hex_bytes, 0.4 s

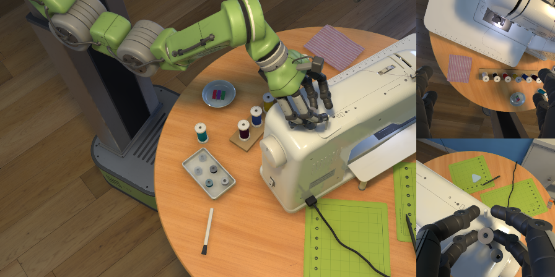R 121 859 547, 54 81 -25, -42 0 -91, 12, tips 19 -14 147, 18 14 147, -18 16 147, -18 -17 147. L 260 822 869, 2 99 -13, -61 -9 -79, 126, tips 18 74 147, 18 -74 147, -18 -74 147, -18 74 147. Camera 1234, -10 86 50, 99 11 0

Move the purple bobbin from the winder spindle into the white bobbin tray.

7FB8007E8800800800E7F8008008008008008008007E27FC8008197F38007FF800800800800000800800800800800800800800800800800800
